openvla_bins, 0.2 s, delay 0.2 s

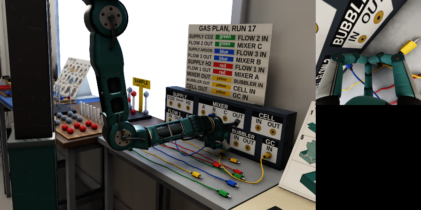R 264 167 1215, 46 64 61, -50 76 -42, 5, tips 0 -10 136, 9 5 136, -11 6 136. Base. Camera 456, 3 -97 -22

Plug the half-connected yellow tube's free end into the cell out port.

123 123 122 128 128 128 48 128 120 128 136 133 128 122 132 128 128 128 128
